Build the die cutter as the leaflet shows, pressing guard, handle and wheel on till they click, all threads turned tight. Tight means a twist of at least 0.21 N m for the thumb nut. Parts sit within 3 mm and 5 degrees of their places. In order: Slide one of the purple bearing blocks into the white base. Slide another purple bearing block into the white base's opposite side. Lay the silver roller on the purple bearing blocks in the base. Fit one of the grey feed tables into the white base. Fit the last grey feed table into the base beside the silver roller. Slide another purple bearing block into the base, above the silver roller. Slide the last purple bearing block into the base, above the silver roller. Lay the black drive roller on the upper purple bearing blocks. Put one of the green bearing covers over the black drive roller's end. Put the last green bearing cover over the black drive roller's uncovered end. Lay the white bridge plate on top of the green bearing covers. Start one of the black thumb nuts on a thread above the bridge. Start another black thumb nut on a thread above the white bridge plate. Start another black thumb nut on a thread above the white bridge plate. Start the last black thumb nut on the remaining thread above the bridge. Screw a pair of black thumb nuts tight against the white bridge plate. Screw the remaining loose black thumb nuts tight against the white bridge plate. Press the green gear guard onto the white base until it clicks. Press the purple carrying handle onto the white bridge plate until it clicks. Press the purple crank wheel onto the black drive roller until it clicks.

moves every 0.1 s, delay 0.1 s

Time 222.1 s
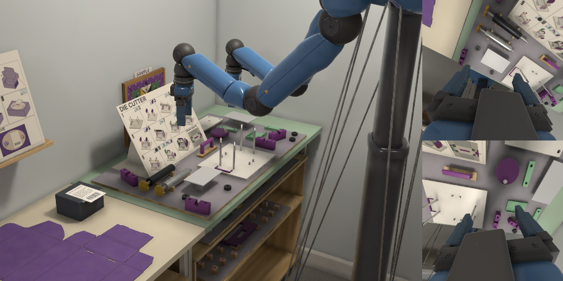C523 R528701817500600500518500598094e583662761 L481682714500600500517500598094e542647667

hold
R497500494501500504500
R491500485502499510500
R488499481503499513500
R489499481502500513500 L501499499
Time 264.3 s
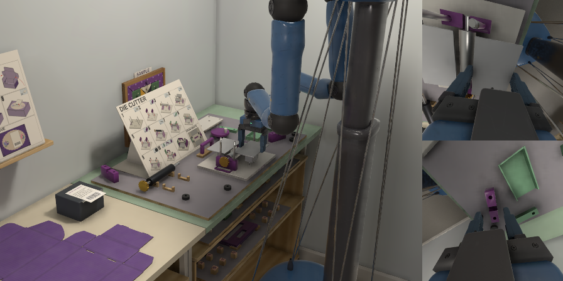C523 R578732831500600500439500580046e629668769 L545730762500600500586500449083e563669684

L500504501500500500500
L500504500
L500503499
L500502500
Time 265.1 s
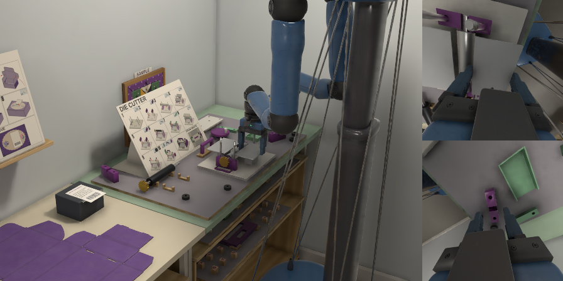C523 R578732831500600500439500580046e629668769 L545733762500600500586500449083e563669685

R500521500
R500522500501500500460
R500519500501500500460
R500514500500500500460
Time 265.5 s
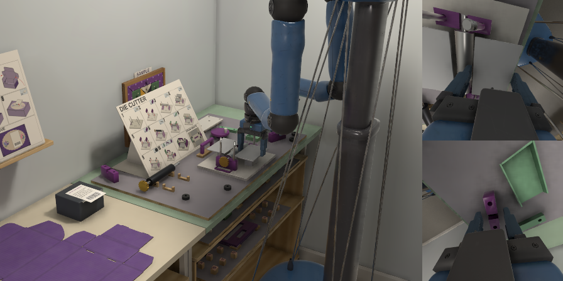C523 R578742831500600500439500580046e628668770 L545734762500600500586500449087e563669685

R500507500
R500502500500500500460
hold
hold
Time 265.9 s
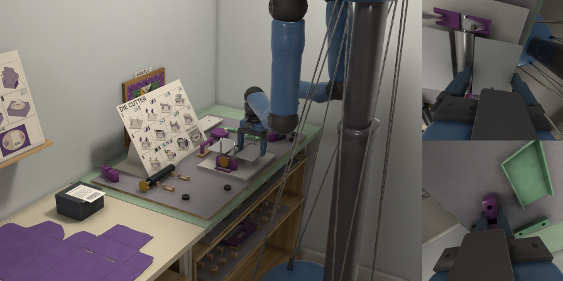C523 R578745831500600500439500580022e628668770 L545734762499600500586500449087e563669685

hold
hold
R500485499500502500500 L500486499
R498470497501506500500 L497470499
R491462490501512501500 L487459497502498501500
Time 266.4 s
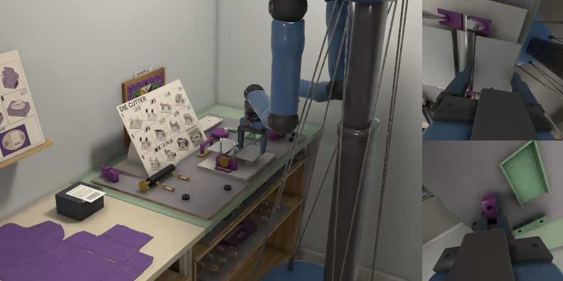C523 R578740831500600500441500581021e628668770 L545730762500600500586500449087e563669685

R483459481501518501500 L476457493503496501500
R477459474500521502500 L464462489504492500500
R473463469499523502500 L454470487505488499460
R470467466499525502500 L448479485506486499460
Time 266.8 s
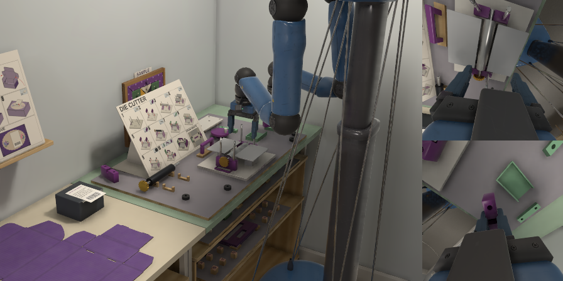C523 R570723821498600502466497594021e633667769 L533713759499600505590503457087e564669684

R468471464499526502500 L445486484506486499460
R467476462499526502500 L445491483505487499500
R467479460498526502500 L444496481504487500467
R467483460497527501500 L444500480504487500500
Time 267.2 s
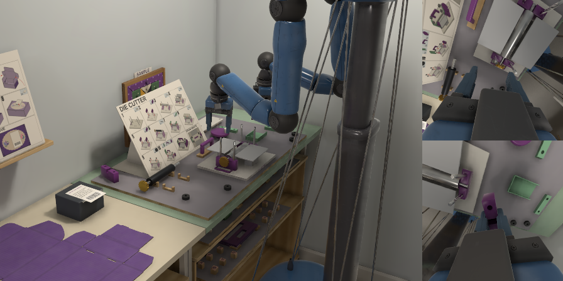C523 R556710805496600503505497600021e633668776 L509707752500599514597504476057e564670688

R468488462497527500500 L444503480505487500500
R474494469498524498500 L444506479505487500500
R482499479498520498500 L444509479504487500500
R491506490498514498500 L445511479504486500500
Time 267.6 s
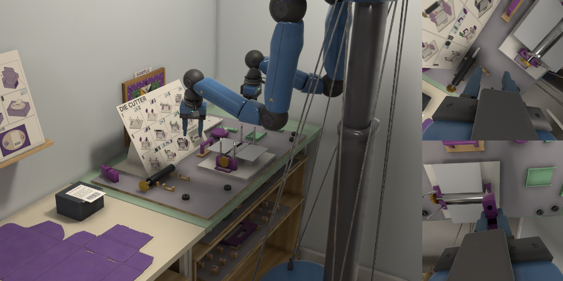C523 R544706790499600501542499591021e623669782 L485708743497598521600503496046e556669693

R497510497499507499500 L445511479505485501500
R500507499500503500500 L446512479505485501500
R501502499500501500500 L446513479504484501500
L444513481504483501500
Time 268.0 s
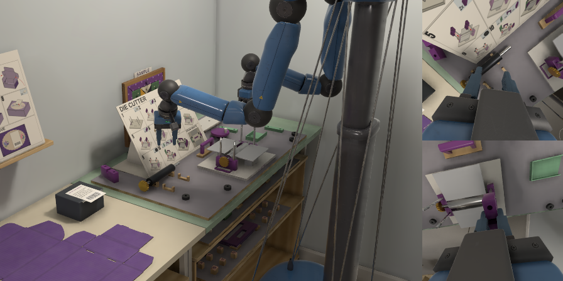C523 R543709789500600500551500586021e620670782 L461714734492596527598503518046e543667696

R500500500 L442514483505482501500
L442514486505480502500
L443514488505479502500
L449513493504481502500
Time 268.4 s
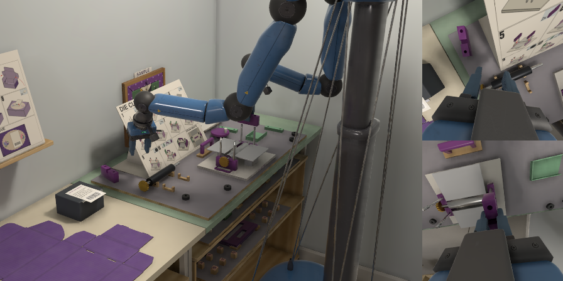C523 R543709788500600500551500586021e620670782 L436720727483594530589501545046e527662696

L457511497504483502500
L466510500503486502500
L475508502502489502500
L487504502501494501500
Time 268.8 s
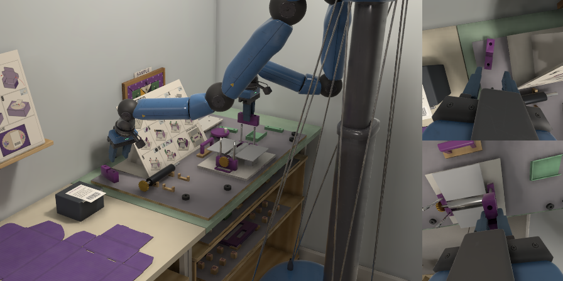C523 R543709789500600500551500586021e620670782 L418725726474592530576500564046e512654697

hold
hold
hold
L500500500
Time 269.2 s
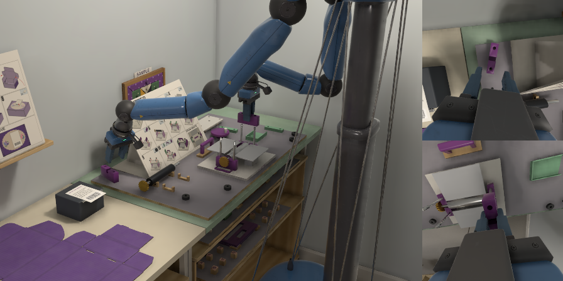C523 R543709789500600500551500586021e620670782 L416725726473591530574500567046e509652698

R500501500
R499503500
R500504500
R500504500
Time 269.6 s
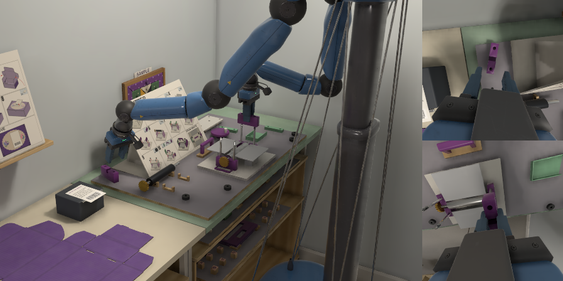C523 R542710789500600500551500586021e620670782 L416725726473591530574500567046e509652698

R500504500
R501504500
R501504500
R500504500
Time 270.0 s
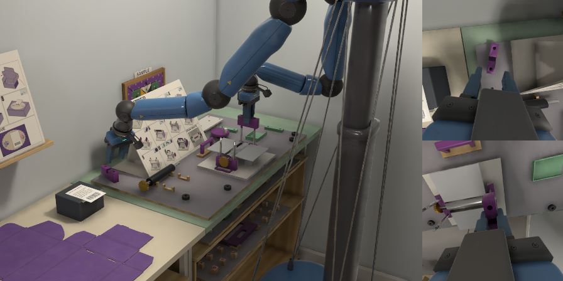C523 R543712789500600500551500586021e621669782 L416725726473591530574500567046e509652698

R499504500
R500504500
R500504500
R500505500
